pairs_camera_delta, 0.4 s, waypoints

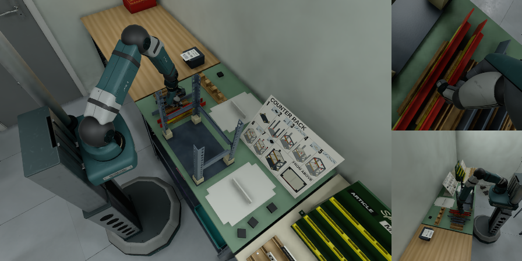R -90 -158 1320, 55 23 80, -73 60 33, 0, tips 44 54 115, 21 47 121, 5 40 64. Base. Camera 1908, 0 -54 -84

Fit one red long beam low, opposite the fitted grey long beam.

position x=-1 y=+14 z=+21 thumb thumb_x=-1 thumb_y=+0 thumb_z=+0 index index_x=+0 index_y=+0 index_z=+1 middle middle_x=+0 middle_y=+0 middle_z=+0 | base forward=+0 left=+0 turn_left=+0.0
